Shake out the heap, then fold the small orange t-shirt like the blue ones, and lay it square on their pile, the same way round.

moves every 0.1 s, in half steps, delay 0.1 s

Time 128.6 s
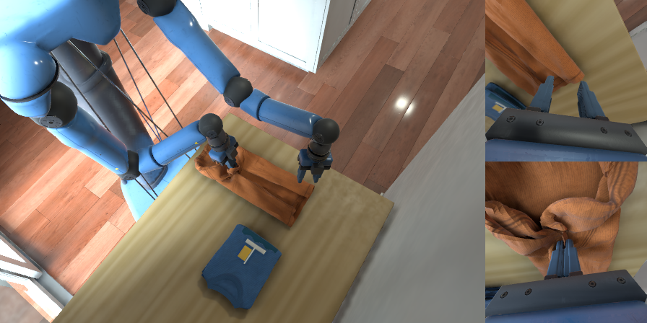C562 R474780392523597487555498583003e389754382 L537767372488598483599513504043e482722430

R500502502498500502500 L520498509509528491500
R500502502 L520498509509526491500
L515500508507524491500
R502502500 L515498506507522491500
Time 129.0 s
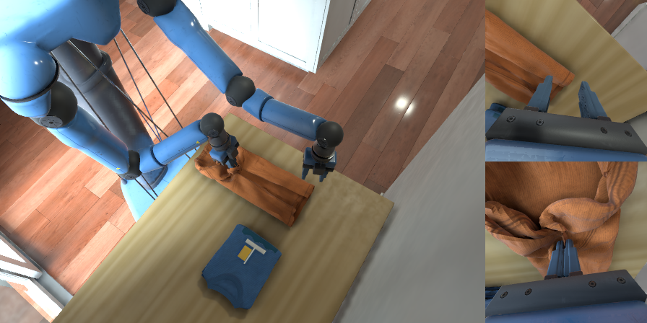C562 R474780393522597487555499583003e390753383 L542767375492599492598507483047e484718428

L515498506507520493500
R500502502498500500500 L513498506507518493503
L511500506505516493500
L509498505503514495500
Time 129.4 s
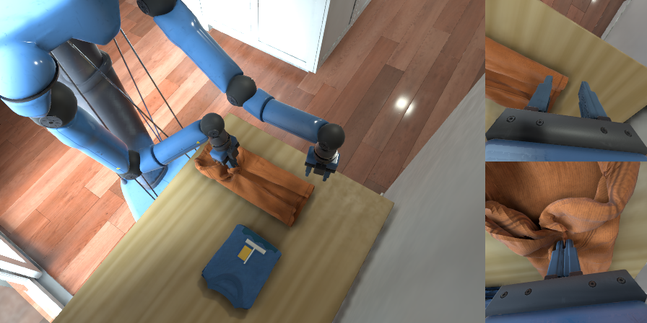C562 R475781393521597486555500583003e390753383 L545767376497600498595502467047e484716427

L509498503503510495500
L504498501
hold
L500500500500500500500
